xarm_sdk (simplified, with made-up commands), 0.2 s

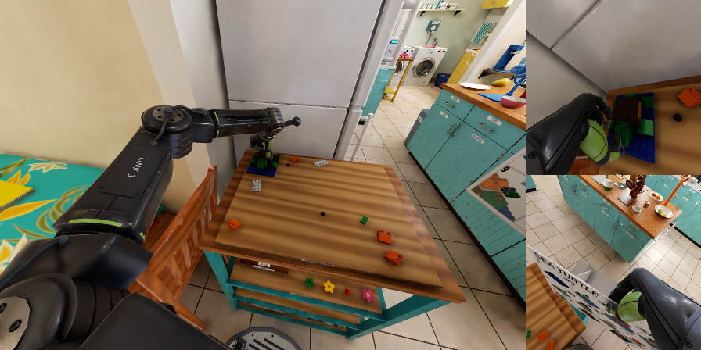R 477 -503 1289, 7 41 -91, 54 -78 -32, 0, tips 14 40 125, 18 53 126, 4 53 125, -13 51 122, -27 51 109. L 668 274 932, 0 0 -100, -70 -72 0, 15, tips 17 -26 106, 17 -69 108, 6 -44 74, -10 -40 66, -22 -39 59. Base. Head 24 41. Camera 101 32 1360, 69 30 -66, 40 -92 0
right.set_servo_cartesian([477.2, -503.1, 1289.3, -160.8, -15.8, 29.0])
right.set_gripper_position(0)
right.move_thumb(14.4, 39.9, 124.5)
right.move_index(18.3, 53.0, 125.6)
right.move_middle(4.2, 52.9, 125.2)
right.move_ring(-13.4, 50.9, 121.7)
right.move_little(-26.8, 50.7, 108.8)
left.set_servo_cartesian([668.3, 274.3, 932.4, -179.9, -0.2, -44.1])
left.set_gripper_position(135)
left.move_thumb(17.2, -25.8, 106.4)
left.move_index(17.1, -68.5, 108.0)
left.move_middle(6.0, -43.5, 74.1)
left.move_ring(-9.9, -40.1, 66.3)
left.move_little(-21.6, -39.3, 59.2)
base.move(0.0, 0.0, 0.0)
head.move(23.5, 41.3)

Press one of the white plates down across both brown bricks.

right.set_servo_cartesian([477.5, -503.4, 1289.6, -160.8, -15.8, 28.9])
right.set_gripper_position(4)
right.move_thumb(18.2, 59.9, 116.5)
right.move_index(19.3, 38.3, 119.5)
right.move_middle(4.4, 50.0, 123.8)
right.move_ring(-12.9, 49.4, 120.8)
right.move_little(-26.8, 50.6, 108.7)
left.set_servo_cartesian([653.7, 270.6, 929.8, -180.2, 0.0, -34.6])
left.move_thumb(17.1, -25.5, 106.3)
left.move_index(17.0, -68.6, 108.0)
left.move_middle(6.1, -44.0, 74.3)
left.move_ring(-10.0, -40.5, 65.5)
left.move_little(-21.3, -39.3, 58.5)
base.move(0.1, 0.0, 0.0)
